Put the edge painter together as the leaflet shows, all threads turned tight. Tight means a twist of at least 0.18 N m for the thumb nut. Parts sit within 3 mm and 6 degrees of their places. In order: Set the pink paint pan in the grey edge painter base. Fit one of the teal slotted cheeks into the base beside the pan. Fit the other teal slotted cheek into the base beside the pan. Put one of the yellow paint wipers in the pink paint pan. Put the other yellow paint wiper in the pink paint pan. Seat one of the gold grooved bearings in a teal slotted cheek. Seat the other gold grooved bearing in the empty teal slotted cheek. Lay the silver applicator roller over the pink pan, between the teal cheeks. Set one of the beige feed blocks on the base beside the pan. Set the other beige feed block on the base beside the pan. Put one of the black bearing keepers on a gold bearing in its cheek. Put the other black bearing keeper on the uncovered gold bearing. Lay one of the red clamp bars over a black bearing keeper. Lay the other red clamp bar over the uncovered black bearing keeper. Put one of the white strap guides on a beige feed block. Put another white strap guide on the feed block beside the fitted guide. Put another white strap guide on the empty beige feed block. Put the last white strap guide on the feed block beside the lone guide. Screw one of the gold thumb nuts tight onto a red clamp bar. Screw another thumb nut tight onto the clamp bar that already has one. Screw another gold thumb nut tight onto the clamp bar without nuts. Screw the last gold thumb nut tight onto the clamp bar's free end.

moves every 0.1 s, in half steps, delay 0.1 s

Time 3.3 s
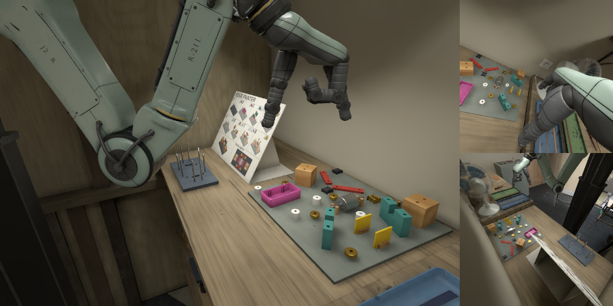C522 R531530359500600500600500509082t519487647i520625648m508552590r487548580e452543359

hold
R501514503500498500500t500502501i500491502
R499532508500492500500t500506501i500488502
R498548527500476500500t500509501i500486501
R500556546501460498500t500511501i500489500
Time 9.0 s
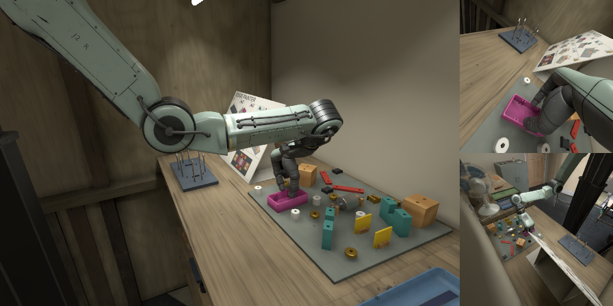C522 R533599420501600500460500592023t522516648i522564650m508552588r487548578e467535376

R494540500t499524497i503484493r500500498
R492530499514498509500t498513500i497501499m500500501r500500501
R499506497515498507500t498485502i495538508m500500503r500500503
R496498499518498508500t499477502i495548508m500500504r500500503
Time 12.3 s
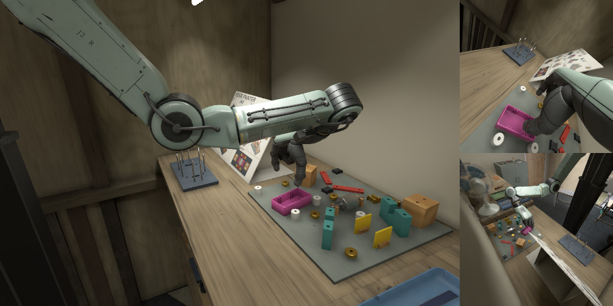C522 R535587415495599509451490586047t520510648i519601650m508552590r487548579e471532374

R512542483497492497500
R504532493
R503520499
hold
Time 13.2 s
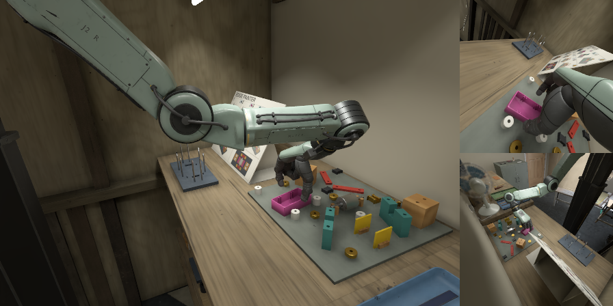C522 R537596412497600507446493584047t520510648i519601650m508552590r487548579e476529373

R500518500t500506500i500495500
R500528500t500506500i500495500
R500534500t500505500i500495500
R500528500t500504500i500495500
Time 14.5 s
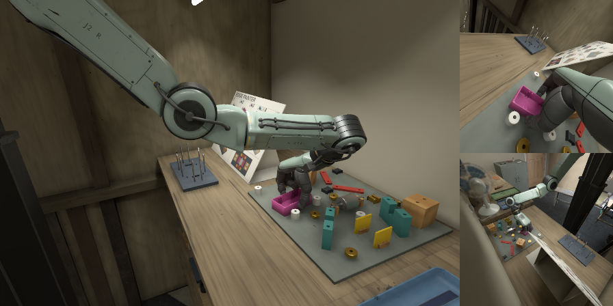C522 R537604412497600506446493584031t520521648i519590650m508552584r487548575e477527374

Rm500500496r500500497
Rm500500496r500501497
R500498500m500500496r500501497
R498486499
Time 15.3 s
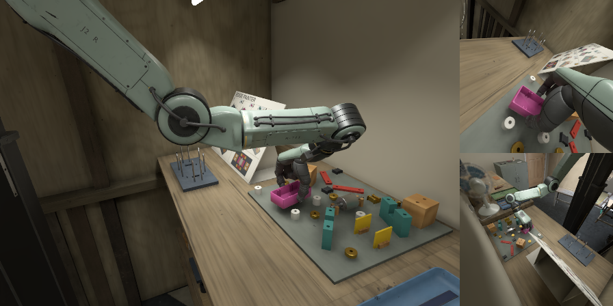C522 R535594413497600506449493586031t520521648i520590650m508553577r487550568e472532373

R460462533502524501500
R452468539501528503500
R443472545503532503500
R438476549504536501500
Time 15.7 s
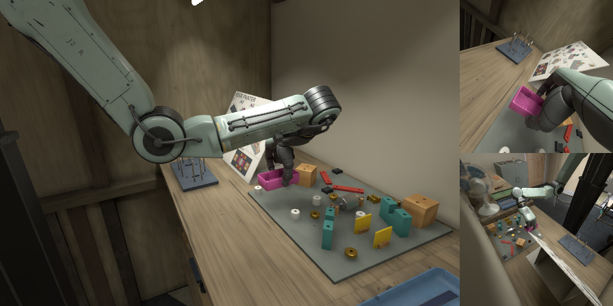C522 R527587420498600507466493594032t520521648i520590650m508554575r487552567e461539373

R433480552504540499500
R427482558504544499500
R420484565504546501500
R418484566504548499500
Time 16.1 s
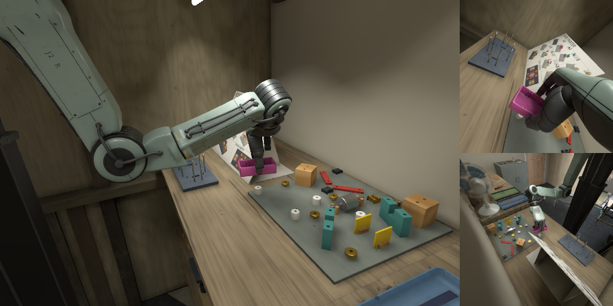C522 R510582434502600509501491600032t520521648i520590650m508554575r487552567e434549372

R416484565504550499500
R421486561504546499500
R432486554505540497500
R437488551505538497500
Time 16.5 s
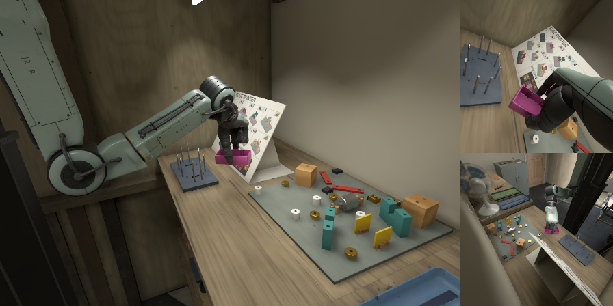C522 R494579446505599510532489594032t520521648i520590650m508554575r487552567e418551368

R442490549503534499500
R445490545503532499500
R446490544503532499500
R446492544503532499500
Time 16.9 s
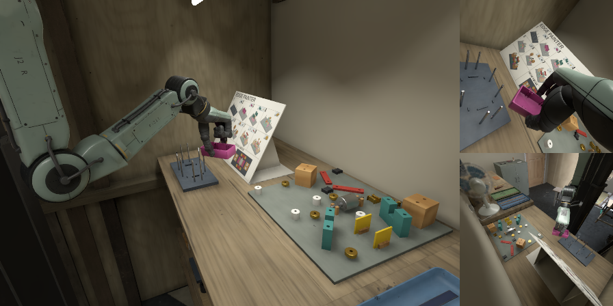C522 R480577458510599509559487580032t520521648i520590650m508554575r487552567e410552362

R449492542503530499500
R449494542503530499500
R446496544503532499500
R443500547501532498500
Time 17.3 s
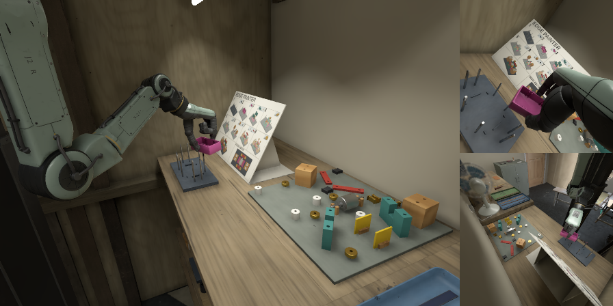C522 R469575467514599508576484563032t520521648i520590650m508554575r487552567e412552364

R442504549500534500500
R445514547500534500500
R450530543501530498500
R465550531500522500500
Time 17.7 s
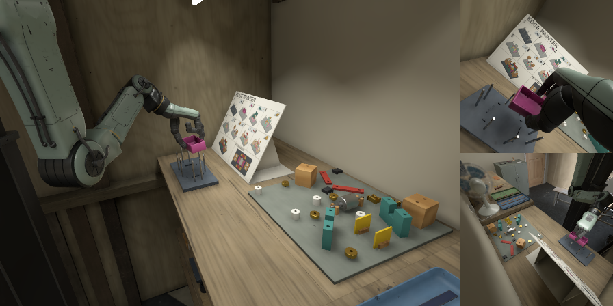C522 R457579477517598504589483542032t520521648i520590650m508554575r487552567e413551376

R483570513
R495574503
R499568497
R501552498502500501500
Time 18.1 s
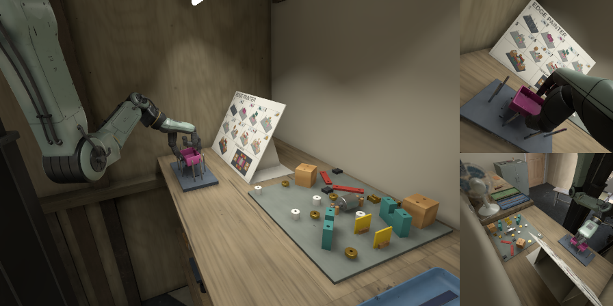C522 R454594479517599503591483538032t520521648i520590650m508554575r487552567e413551376

R500534500
R500516500
hold
hold
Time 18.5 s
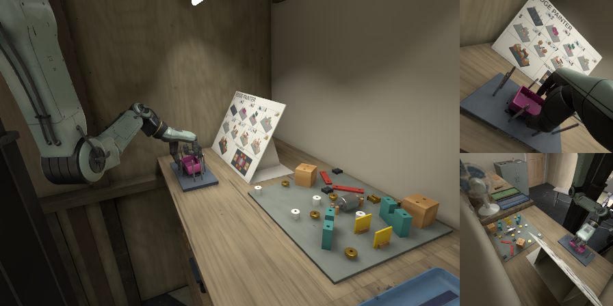C522 R454599479517598504591483538032t520521648i520590650m508554575r487552567e413551376

R500500500
hold
hold
hold
hold
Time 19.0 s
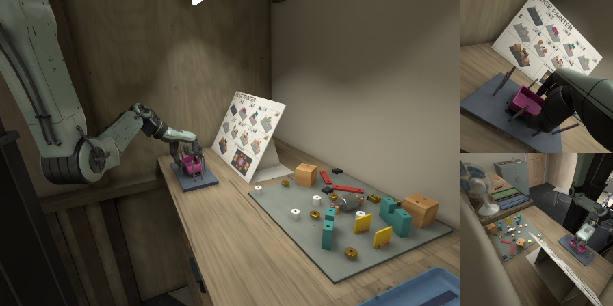C522 R454599479517599504591483538032t520521648i520590650m508554575r487552567e413551376

R499500497498502499500
R499504497
R498506499499500497500
R497508501
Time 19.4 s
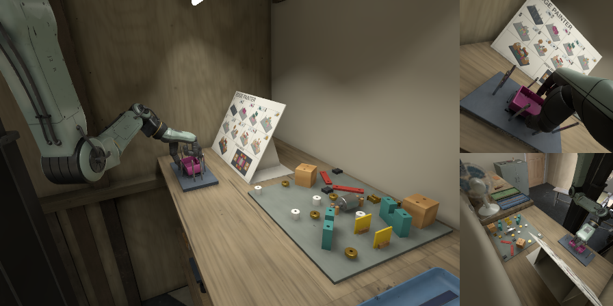C522 R454600479518598503591483537032t520521648i520590650m508554575r487552567e413551376

R495506503500500500500
R492502504
R495502503500500506500
R502504501500500513500
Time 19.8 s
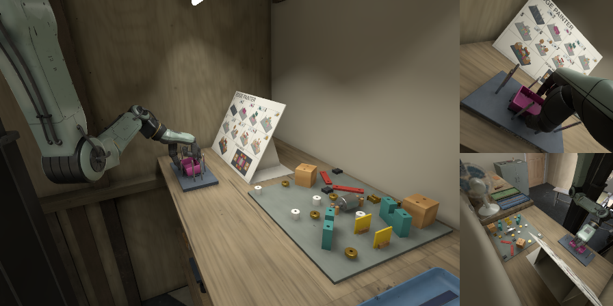C522 R453601479517598502591483537032t519522648i519591650m508554575r487552567e413551377

R506506500499500516500t503520497
R509506499499500516500
R507504498501500511500
hold
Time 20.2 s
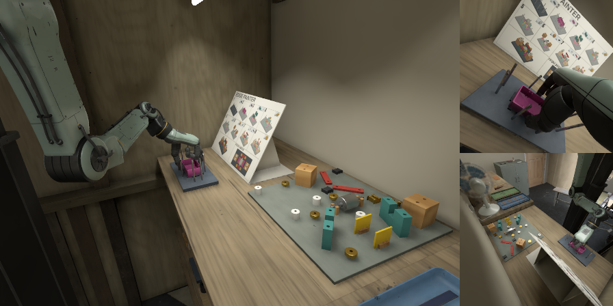C522 R454602479506600502593494537032t520521649i519590650m508554575r487552567e414551377

hold
R500502500t501513498i502486498
Rt500503500i500497500
Rt500499500i500501500
hold
Rt500499500i500501500
hold
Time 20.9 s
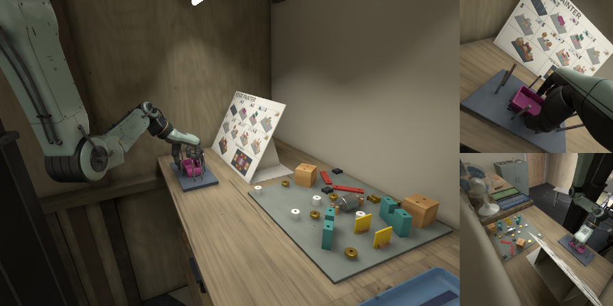C522 R454603479505600502593494537036t520519649i519593650m508554575r487552567e414551377

Rt500497500i500503500
Rt500494500i501506500m500499505r500498504
Rt499496500i500505500m500499507r500497507
R500496500m500500507r500497508
R500490500m500500507r500499507
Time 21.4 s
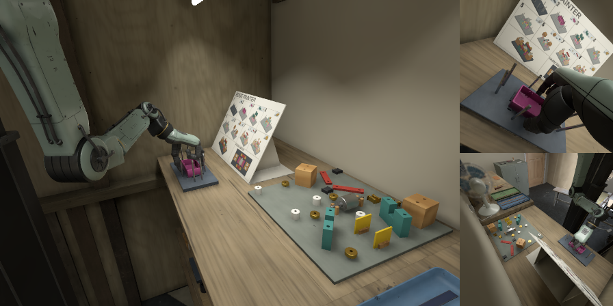C522 R454602479506600502593494537042t520514649i519598650m508554582r487549574e414551377

R500482500m500499506r500500505
R500472500m500499505r500500503
R500466500m500499503
R500472500r500500501
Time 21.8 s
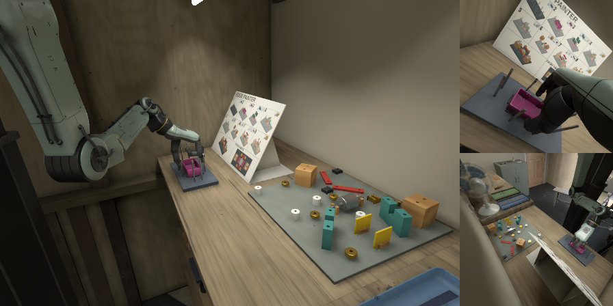C522 R454597479506600503593494537042t519514649i519598650m508552588r487549579e414551378

R500484500
R500494500m500500501
R500498500
hold
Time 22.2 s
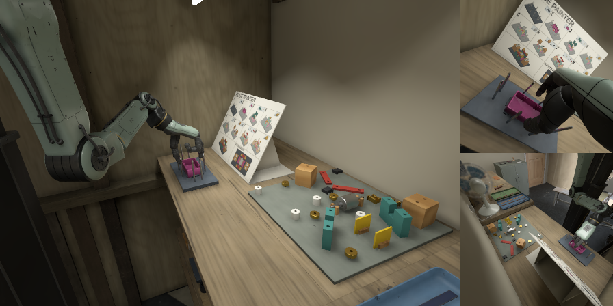C522 R454594479506600503593494537042t519514649i519598650m508552590r487549580e414551378

hold
R500498500
Re499506502
Re501514503
Re501520504
R500498500e501526504
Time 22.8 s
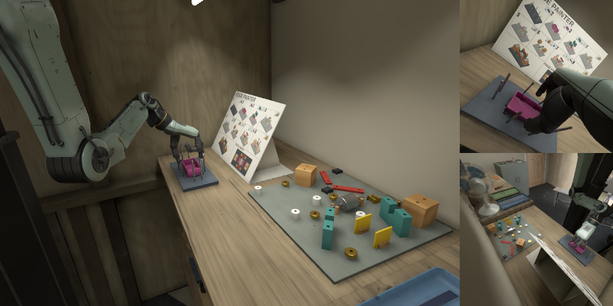C522 R454594479506600503593494537042t519514649i519598650m508552590r487549580e414552378

Re500530506
Re501534509
Re501538511
Re503538511
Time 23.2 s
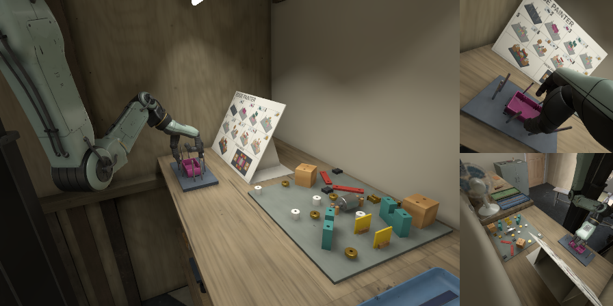C522 R454594479506600503593494537042t519514649i519598650m508552590r487549580e414561380

Re502538513
Re502538513
Re502536513
R500500500e502532513
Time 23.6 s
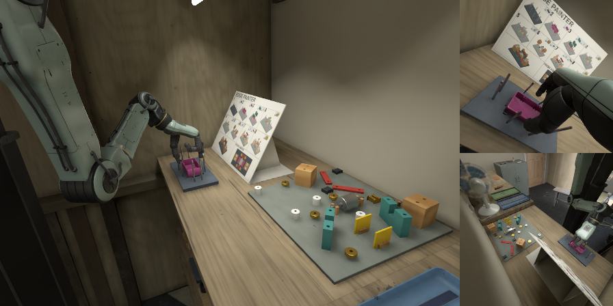C522 R454594479506600503593494537042t519514649i519598650m508552590r487549580e414569383

Re502528513
Re501524511
Re501518509
R500502500
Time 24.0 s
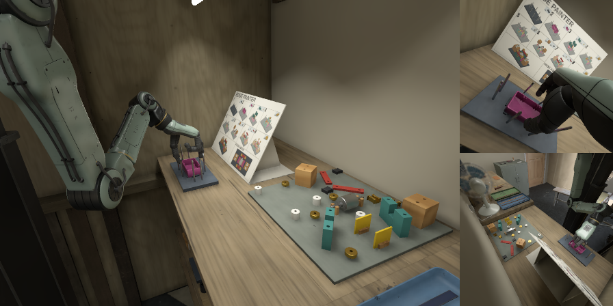C522 R454594479506600503593494537042t519514649i519598650m508552590r487549580e415575385

hold
hold
hold
R500486500t500499500i500501500
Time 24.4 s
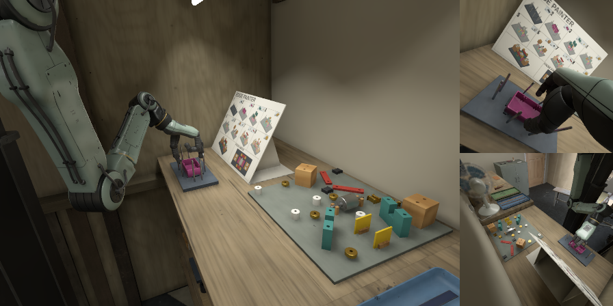C522 R454594479506600503593494537042t519514649i519598650m508552590r487549580e415575385

R503468499t500495500i500505500
R514454490500504500500t500492500i500508500
R530450478500512500500t500490500i500510500
R557456460501524503500t500489500i500511500
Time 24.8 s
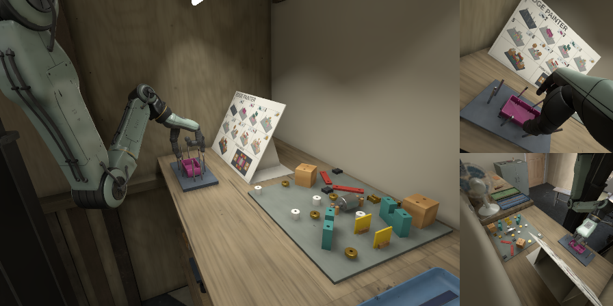C522 R458585477506600503594494533053t519507649i519606650m508552590r487549580e416574388

R583466445503532503500t500489500i500511500
R594478436504536501500t500490500i500509500
R598490431504540501500
R600496431504540501500
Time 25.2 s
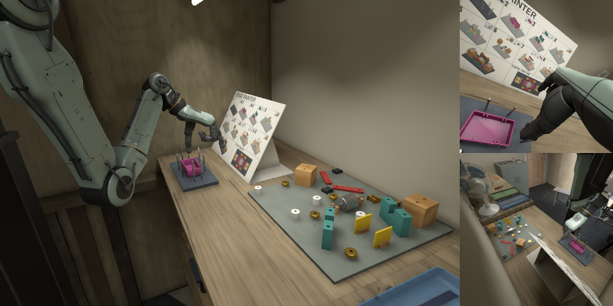C522 R477580463504600505600496506073t519494649i519619650m508552590r487549580e421574388

R600500431503540499500
R601502429503540499500
R601500429503540499500
R600500431503540497500
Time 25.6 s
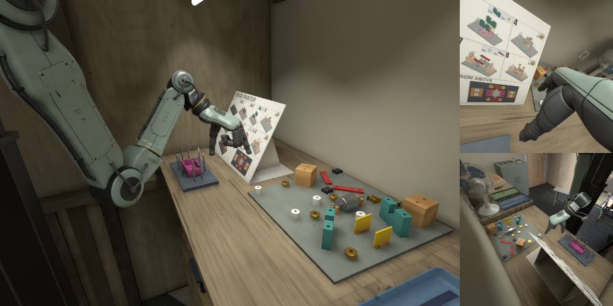C522 R497580450505600507598497480073t519493649i519619650m508552590r487549580e425573388

R600500431503542497500
R600500431503542497500
R600500431503540497500
R600500431503540497500
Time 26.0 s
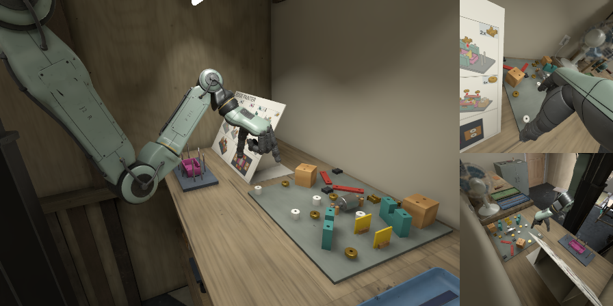C522 R521579433508599508585497448073t519493649i519619650m508552590r487549580e437570390

R600500431503540497500
R600500431504540495500
R600500431504540495500
R598500431504540495500
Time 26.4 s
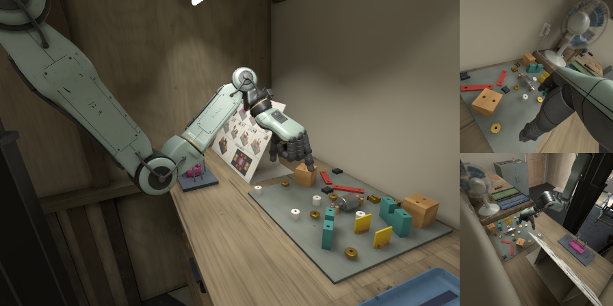C522 R544579418512599509566499425073t519493649i519619650m508552590r487549580e451565391

R598500431502540494500
R600500431502540494500
R599500433502540494500
R596502437502538494500
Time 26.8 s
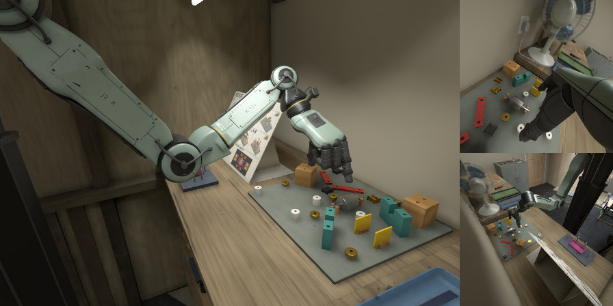C522 R566579403517598506540499408073t519493649i519619650m508552590r487549580e468556391

R591504439502536494500
R581506444502532494500
R570510451501528496500
R562514457501526496500
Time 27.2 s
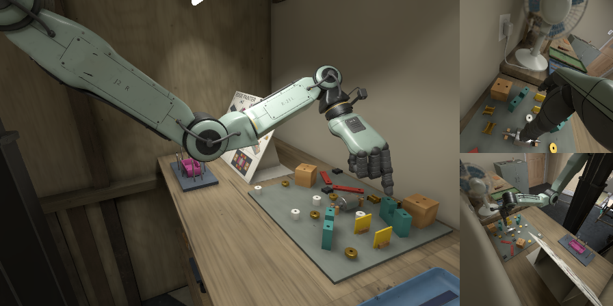C522 R584581390520598503516500401073t519493649i519619650m508552590r487549580e484543390

R553522465499522496500
R545532472499518496500
R529534482501512496500
R511528493
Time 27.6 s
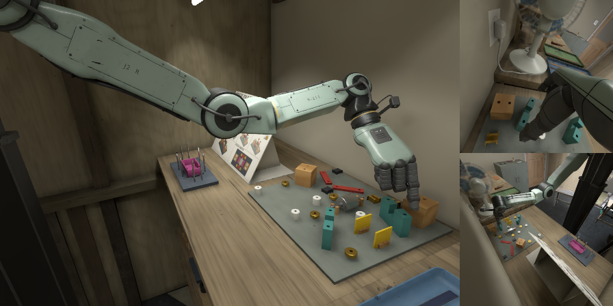C522 R593586384522597500502500400073t519493649i519619650m508552590r487549580e492533390

R501518498
R499508502
hold
hold
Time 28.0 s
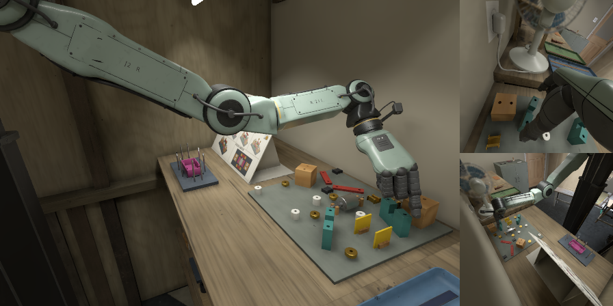C522 R594589383523597500501500400073t519493649i519619650m508552590r487549580e494531389

hold
Ri500501500
R500508500t500503500i500499500
R497520501t500504500i500498500
R497530501t500504500
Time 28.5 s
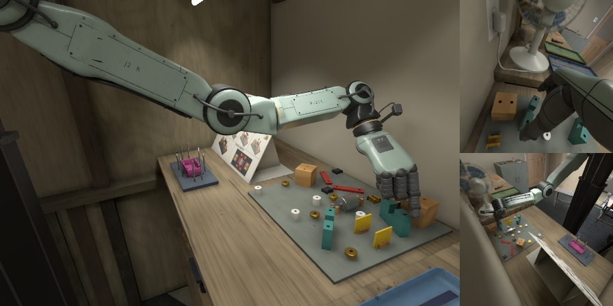C522 R594591383523597500502500400068t519496649i519614651m508552590r487549580e493531389

R500536500t500503500
R502528501t500503500i500504498
R500516500t500503500i500507498
R500508500t500503500i500509498
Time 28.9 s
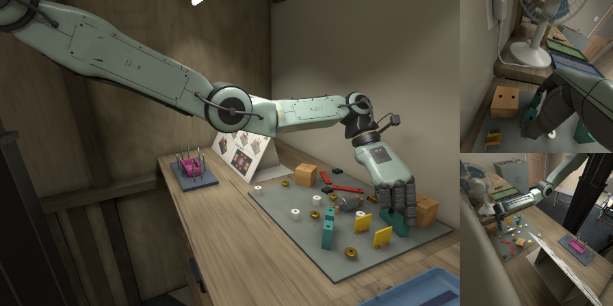C522 R594597383523597500501500400063t519500649i520613652m508552590r487549580e494530390

Rt500503500
Rt500503499
hold
Rt500506501i500494502m500500499r500500499
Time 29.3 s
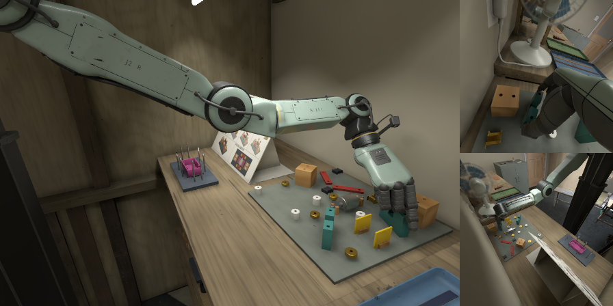C522 R594598384523597500502500400064t520503648i519620650m508552590r487549580e494530390

Rt500514501i500484503m500500496r500500496
Rt501522501i501477504
Rt501520500m500500496r500500496
Rt501522499i501481502m500500496r500500497
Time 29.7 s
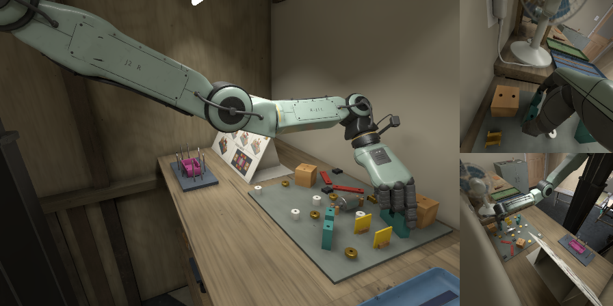C522 R594598383523597500501500400057t520506649i520613652m508552586r487549575e494530390

Ri501481501m500500496r500500497
Rm500500496r500500497
Rm500500496r500501497
R498492499
